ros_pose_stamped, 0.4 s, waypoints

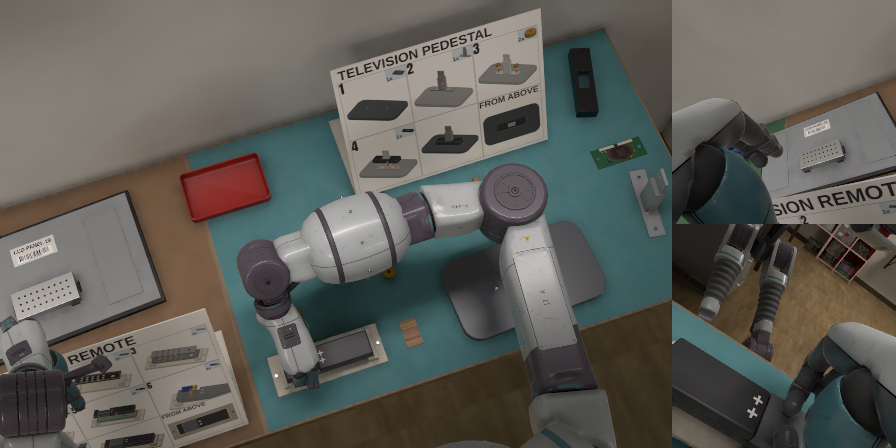R 576 -11 39, -1 1 -100, -94 34 1, 2, tips 24 41 133, 27 74 134, 8 54 93. L 740 330 337, 0 0 -100, -100 0 0, 119, tips 21 14 152, 30 -130 154, 6 -130 154. Base. Camera 156 164 1757, 32 -21 -92, -61 -79 -3
right_pose: {position: {x: 0.5761, y: -0.0114, z: 0.0392}, orientation: {x: -0.576, y: 0.817, z: 0.006, w: 0.001}}
right_gripper: {position: 0.0022}
right_thumb: {thumb_x: 0.0245, thumb_y: 0.0415, thumb_z: 0.1327}
right_index: {index_x: 0.0270, index_y: 0.0740, index_z: 0.1340}
right_middle: {middle_x: 0.0084, middle_y: 0.0542, middle_z: 0.0929}
left_pose: {position: {x: 0.7401, y: 0.3298, z: 0.3368}, orientation: {x: -0.707, y: 0.707, z: 0.000, w: 0.000}}
left_gripper: {position: 0.1190}
left_thumb: {thumb_x: 0.0214, thumb_y: 0.0135, thumb_z: 0.1519}
left_index: {index_x: 0.0299, index_y: -0.1296, index_z: 0.1536}
left_middle: {middle_x: 0.0058, middle_y: -0.1301, middle_z: 0.1545}
base: {forward: 0.0000, left: 0.0000, turn_left: 0.000}

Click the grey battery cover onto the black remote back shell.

right_pose: {position: {x: 0.5759, y: -0.0114, z: 0.0390}, orientation: {x: -0.576, y: 0.818, z: 0.006, w: 0.001}}
right_gripper: {position: 0.0071}
right_thumb: {thumb_x: 0.0238, thumb_y: 0.0394, thumb_z: 0.1344}
right_index: {index_x: 0.0249, index_y: 0.0801, index_z: 0.1380}
right_middle: {middle_x: 0.0084, middle_y: 0.0537, middle_z: 0.0931}
left_pose: {position: {x: 0.7406, y: 0.3302, z: 0.3359}, orientation: {x: -0.707, y: 0.707, z: 0.000, w: 0.000}}
base: {forward: 0.0001, left: 0.0001, turn_left: 0.000}
